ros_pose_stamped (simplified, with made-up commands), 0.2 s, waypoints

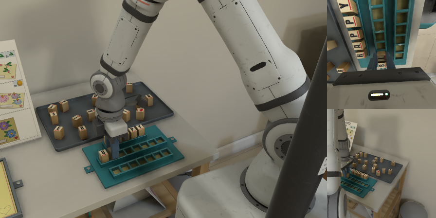R 398 276 41, 0 0 -100, -100 -9 0, 23. Base. Camera -284 480 670, 73 -38 -57, -43 -90 5
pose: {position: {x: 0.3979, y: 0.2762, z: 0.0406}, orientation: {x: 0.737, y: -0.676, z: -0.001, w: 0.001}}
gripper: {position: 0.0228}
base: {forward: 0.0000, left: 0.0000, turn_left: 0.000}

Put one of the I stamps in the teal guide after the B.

pose: {position: {x: 0.3976, y: 0.2755, z: 0.0383}, orientation: {x: 0.736, y: -0.677, z: 0.000, w: 0.005}}
gripper: {position: 0.0338}
base: {forward: -0.0005, left: 0.0000, turn_left: 0.000}
